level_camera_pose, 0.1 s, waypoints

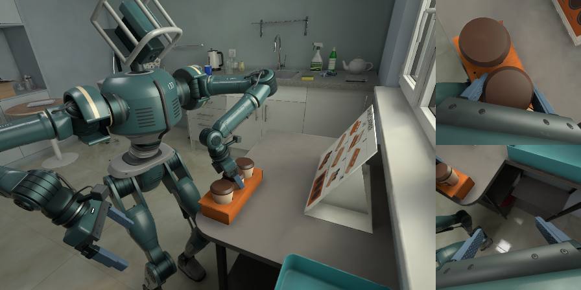R -235 424 393, 56 82 13, 22 0 -97, 110. L 39 512 755, 39 91 17, 38 1 -93, 82. Base. Camera 589, -2 44 90, 100 5 0
R441606348556582513522500403110 L510628439539591517538501407082 B500500500

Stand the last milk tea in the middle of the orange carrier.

R441606348555583512524499403110 L510628439538591517537502407102 B501499500
